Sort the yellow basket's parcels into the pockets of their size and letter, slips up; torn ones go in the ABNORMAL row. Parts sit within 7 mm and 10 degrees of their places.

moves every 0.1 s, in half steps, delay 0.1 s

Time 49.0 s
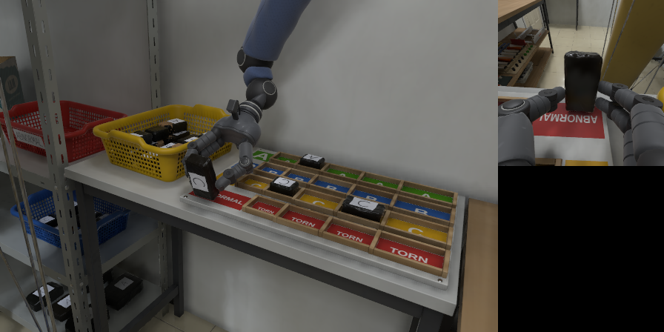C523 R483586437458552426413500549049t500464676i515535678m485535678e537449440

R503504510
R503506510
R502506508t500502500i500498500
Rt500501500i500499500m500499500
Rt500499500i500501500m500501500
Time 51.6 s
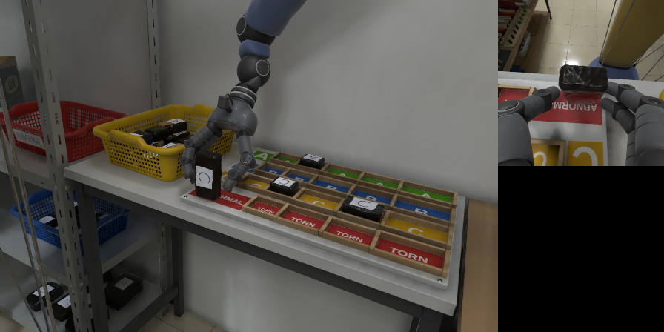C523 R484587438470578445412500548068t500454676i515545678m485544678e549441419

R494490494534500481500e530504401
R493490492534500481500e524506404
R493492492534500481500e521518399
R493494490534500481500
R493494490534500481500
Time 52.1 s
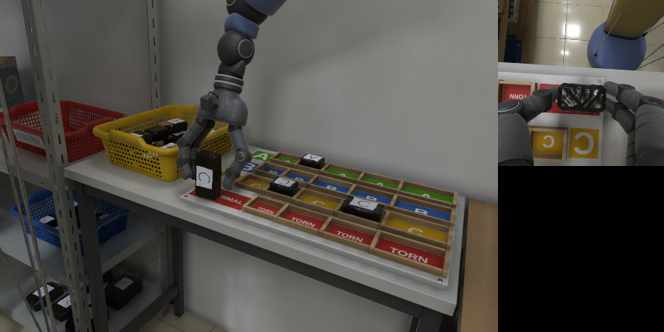C523 R483585437485595472413500549068t500454676i515545678m485544678e556442395

R491494492536500482500
R493494492536500480500
R493494492536500480500
R493496492534500481500
R493498492534500481500
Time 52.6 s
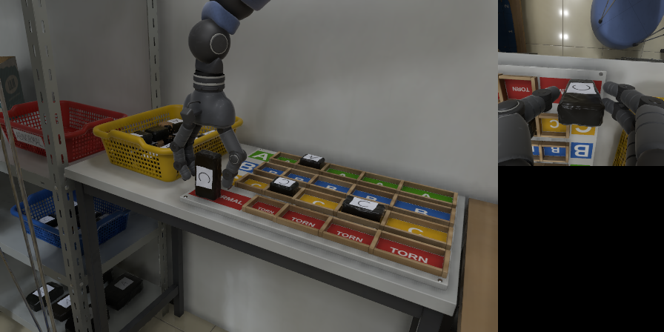C523 R483584436502600503413500549068t500454676i515545678m485544678e557445376

R491498492534498481500e495526392
R493498492531498484500e489522390
R494498494526500488500
R494498495524500488500
R491500499522500489500
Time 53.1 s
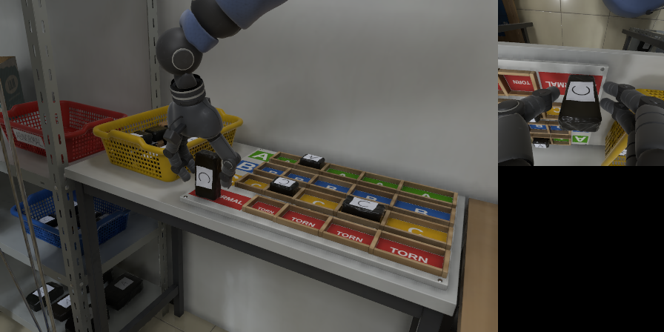C523 R482584435516594529413500549068t500454676i515545678m485544678e556452355

R493500498518498492500e475528399
R495498497517498493500
R496500499517498493500e473534420
R499500498517500493500
R498500501518498492500e471546448
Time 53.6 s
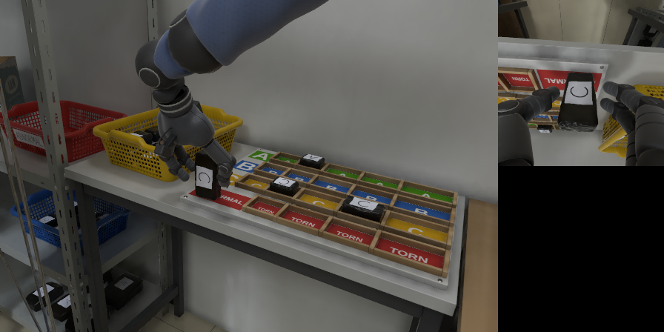C523 R481583435524588541413500549068t500454676i515545678m485544678e550460335

R499500498520498490500
R499502496519500488500e469564468
R499502496519500488500
R497502497525500486500
R497502497530500482500
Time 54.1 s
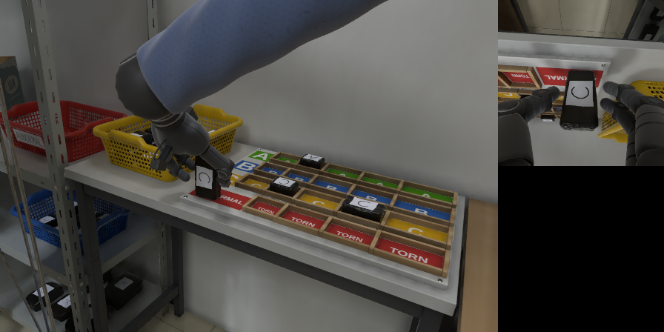C523 R481583434529580553413499549068t500454676i515545678m485544678e543473327

R496504495533500479500
R496504495536500476500
R494504495536500476500
R494504495535500478500
R493502498533500479500e454558479
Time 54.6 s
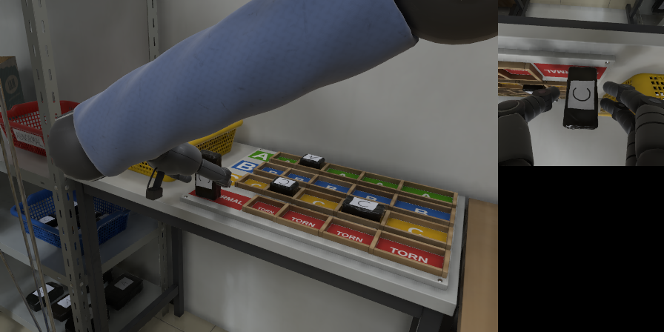C523 R481584433540558571413499549068t500454676i515545678m485544678e533491325

R493502498532500482500e447552458
R492502496528500483500e443546447
R492502496526500483500e441542447
R493504498528500483500e436544449
R495504497530500482500e432546450
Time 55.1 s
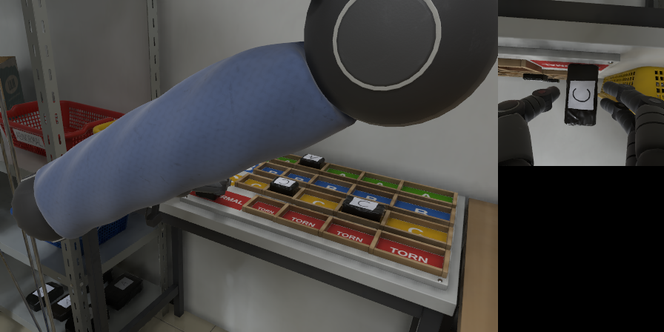C523 R481584433547531583413500550068t500454676i515545678m485544678e520504316

R495504497530500482500e433544454
R495502497527500485500e438538463
R497502497520500490500e452528475
R497500499512500492500
Re485508492
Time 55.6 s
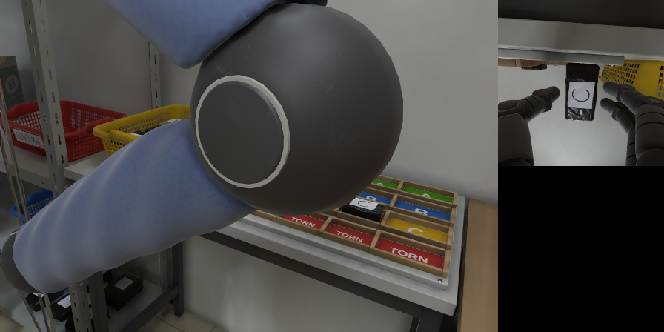C523 R481585432550505587413499550068t500454676i515545678m485544678e504514306

hold
hold
R496498499502500499500
Rt500504500i500496500m500496500e492500488
R496500501t500512500i500488500m500488500e488498481
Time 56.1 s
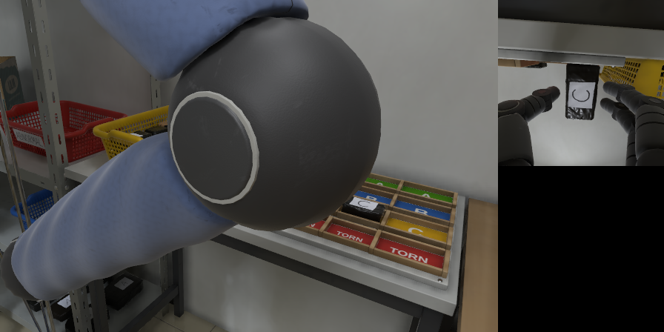C523 R481585432550501587413500550068t500454676i515545678m485544678e502516305

Rt500512500i500488500m500488500e490496480
R498498501500498500500t500512500i500488500m500487500e496496489
Rt500499500i500488500m500496500
R498498501500500500500t500503499i500499499m500498499
Rt500507498i500499499m500496498
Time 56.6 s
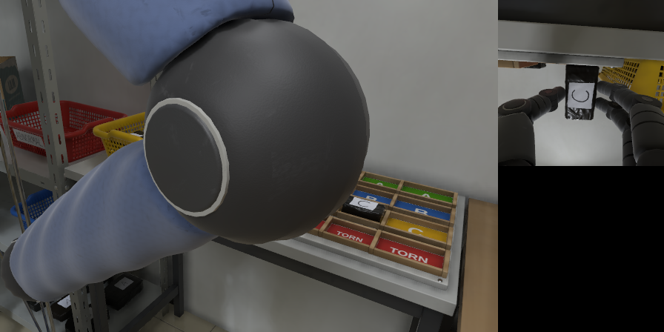C523 R480585432549501587413500549048t500463677i515534679m485534679e500516302

R498494501t500512497i500498498m500496498
R497478499t500510498i500496499m500495499e500486481
R500462500499498503500i500494498m500493498e501470464
R506454498489492506500i500493499e523440453
R513456496480486509500e551408450
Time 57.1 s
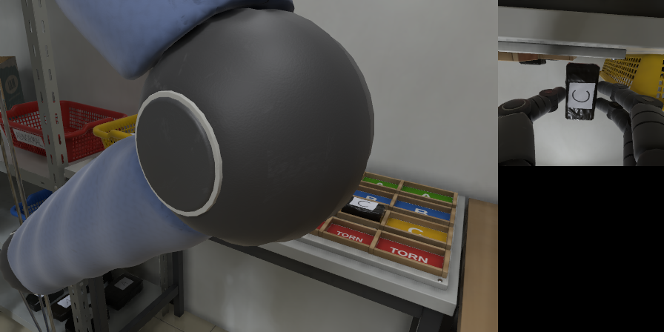C523 R481582432549502587413499549047t500465676i515535678m485535678e499514298

R521460493474480512500e576384461
R527462494473478513500
R536470493470476512500
R541478491471474509500
R551484488471472507500
